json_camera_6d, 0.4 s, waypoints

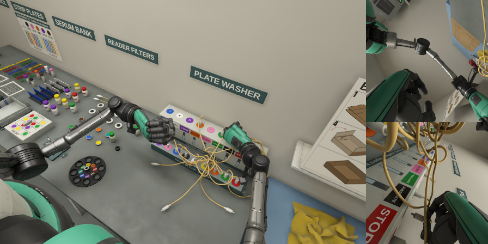R 217 28 819, 40 -41 82, -89 -40 23, 0, tips 17 38 106, 19 52 108, 6 45 63, -10 43 56, -22 42 51. L -22 23 647, 100 -5 1, -4 -71 71, 6, tips 17 -32 106, 18 -62 108, 6 -44 74, -10 -40 66, -21 -39 59. Base. Camera 754, 7 -71 -70
{"right": {"position": [0.217, 0.028, 0.819], "rotation": [-0.234, 0.818, 0.526, -0.887, -0.401, 0.229], "gripper": 0.000, "thumb": [0.017, 0.038, 0.106], "index": [0.019, 0.052, 0.108], "middle": [0.006, 0.045, 0.063], "ring": [-0.010, 0.043, 0.056], "little": [-0.022, 0.042, 0.051]}, "left": {"position": [-0.022, 0.023, 0.647], "rotation": [0.032, 0.706, 0.707, -0.042, -0.706, 0.707], "gripper": 0.006, "thumb": [0.017, -0.032, 0.106], "index": [0.018, -0.062, 0.108], "middle": [0.006, -0.044, 0.074], "ring": [-0.010, -0.040, 0.066], "little": [-0.021, -0.039, 0.059]}, "base": [0.000, 0.000, 0.000]}

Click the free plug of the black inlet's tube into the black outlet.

{"right": {"position": [0.217, 0.031, 0.821], "rotation": [-0.245, 0.809, 0.535, -0.884, -0.413, 0.218], "gripper": 0.000, "thumb": [0.019, 0.048, 0.101], "index": [0.021, 0.043, 0.102], "middle": [0.006, 0.045, 0.063], "ring": [-0.010, 0.044, 0.056], "little": [-0.021, 0.041, 0.051]}, "left": {"position": [-0.022, 0.023, 0.647], "rotation": [0.033, 0.706, 0.707, -0.041, -0.706, 0.707], "gripper": 0.006, "thumb": [0.018, -0.032, 0.106], "index": [0.018, -0.062, 0.107], "middle": [0.006, -0.044, 0.074], "ring": [-0.010, -0.039, 0.066], "little": [-0.021, -0.039, 0.059]}, "base": [0.000, 0.000, 0.000]}
